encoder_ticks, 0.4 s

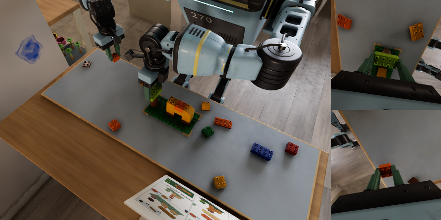R joints 134 71 -105 130 88 -83 -20, 403 -310 66, -1 0 -100, 98 -19 -1, 30. L joints 128 8 -93 92 90 -85 -6, 496 -42 96, 5 -4 -100, -100 0 -5, 62. Torso joints 265. Base. Camera 877 240 660, -49 -29 -82, -53 85 1
3578,2853,848,3532,3047,1103,1823,30,3510,2137,991,3090,3071,1083,1978,62,265,0,0,2048

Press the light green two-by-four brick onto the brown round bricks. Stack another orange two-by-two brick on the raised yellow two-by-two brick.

3578,2852,848,3529,3048,1103,1820,0,3496,2115,983,3043,3089,1064,1952,52,265,0,0,2048
